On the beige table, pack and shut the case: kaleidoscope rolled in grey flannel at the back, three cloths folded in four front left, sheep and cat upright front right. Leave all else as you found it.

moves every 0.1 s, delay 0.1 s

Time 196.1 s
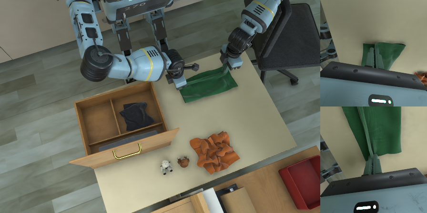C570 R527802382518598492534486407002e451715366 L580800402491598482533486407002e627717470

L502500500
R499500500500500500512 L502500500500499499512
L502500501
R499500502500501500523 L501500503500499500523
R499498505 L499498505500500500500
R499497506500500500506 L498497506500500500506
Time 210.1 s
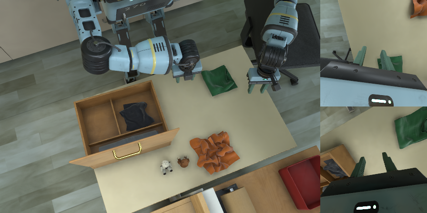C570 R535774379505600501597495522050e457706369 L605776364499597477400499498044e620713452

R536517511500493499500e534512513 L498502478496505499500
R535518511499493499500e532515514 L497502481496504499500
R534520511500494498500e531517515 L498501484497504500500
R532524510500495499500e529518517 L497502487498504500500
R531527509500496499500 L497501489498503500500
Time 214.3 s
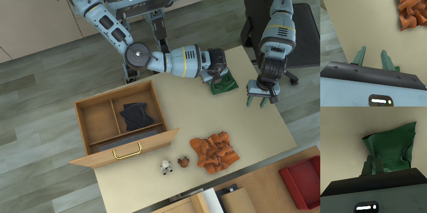C570 R564804388507600502593493537009e484742388 L603777351497595470400500509045e615715444

R500502500500500500495
R500502500500500500495
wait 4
R499495499501501499500
R498488498501501498500
R495479497502501497500
R492473496502501496500
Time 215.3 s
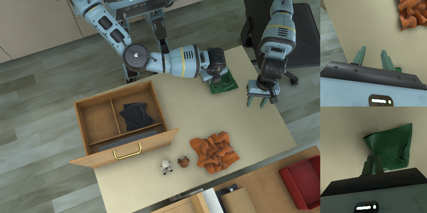C570 R563799388509600503593490536009e481741385 L603777351497595470400500509045e615715444

R489472495502501496500 L500500500
R487473494502501497500
R485474493502501497500
R484475492501501497500
R482476492501500498500
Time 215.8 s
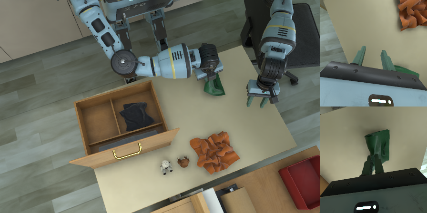C570 R555784384516598506593483534009e470737376 L603777351497595470400500509045e615715444

R481476492501500499500e480489487
R481477491501501499500e481489488
R480478491e480490489
R479478491501500499500
R480478491
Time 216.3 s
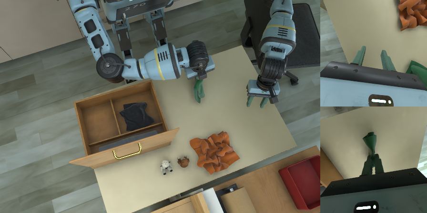C570 R545771379519598507592480533009e460732369 L603777351497595470400500509045e615715444

R479479490500501499500
R479479490
R479480490
R479480490501501500500
R479480489
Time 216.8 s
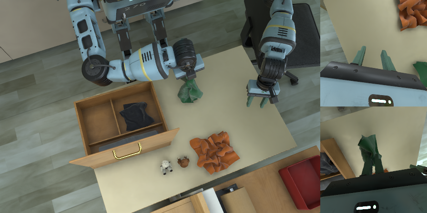C570 R533760373520598507593479531009e449728365 L603777351497595470400500509045e615715444

R479480489
R478481489
R478481489500501501500
R483485491
R488490493
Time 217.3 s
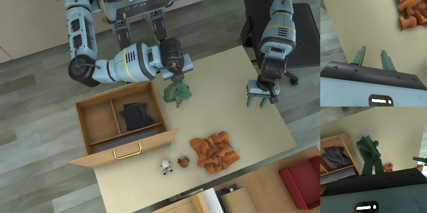C570 R522749368520598507593479530009e440723363 L603777351497595470400500509045e615715444

R494496497
R498498499
hold
hold
hold
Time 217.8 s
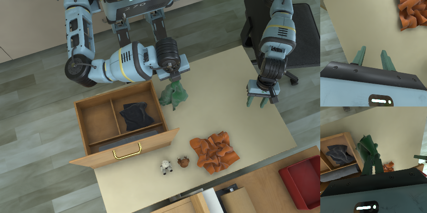C570 R520748367519598507593480530009e439723363 L603777351497595470400500509045e615715444

hold
hold
hold
hold
hold
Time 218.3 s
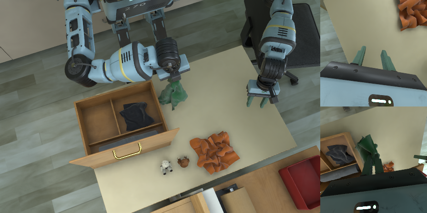C570 R520748367519598507593479530009e439723363 L603777351497595470400500509045e615715444

hold
hold
hold
hold
hold
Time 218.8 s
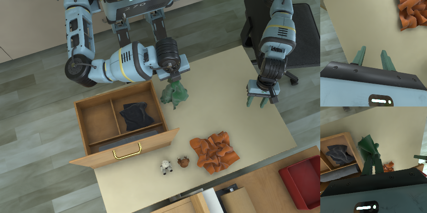C570 R520748367519598507593479530009e439723363 L603777351497595470400500509045e615715444

hold
hold
hold
hold
hold
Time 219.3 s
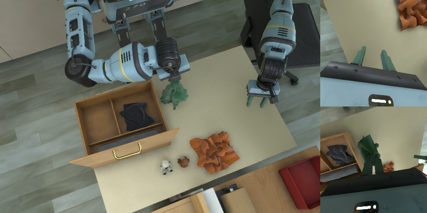C570 R520748367519598507593479530009e439723363 L603777351497595470400500509045e615715444

hold
hold
hold
hold
hold
R501498500 L500498502497502501500
